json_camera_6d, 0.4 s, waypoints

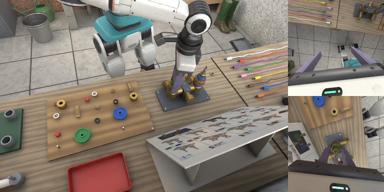R 113 -44 623, -6 56 83, 11 -82 56, 43. L 306 -469 638, -6 56 83, -82 45 -36, 128. Base. Camera 1429, 6 -56 -83
{"right": {"position": [0.113, -0.044, 0.623], "rotation": [-0.992, -0.122, 0.009, 0.107, -0.822, 0.559], "gripper": 0.043}, "left": {"position": [0.306, -0.469, 0.638], "rotation": [0.568, 0.701, -0.431, -0.821, 0.446, -0.357], "gripper": 0.128}, "base": [0.000, 0.000, 0.000]}

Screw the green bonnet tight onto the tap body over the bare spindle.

{"right": {"position": [0.112, -0.044, 0.623], "rotation": [-0.991, -0.130, 0.014, 0.115, -0.821, 0.559], "gripper": 0.058}, "left": {"position": [0.306, -0.469, 0.638], "rotation": [0.568, 0.701, -0.431, -0.821, 0.446, -0.357], "gripper": 0.128}, "base": [0.000, 0.000, 0.000]}
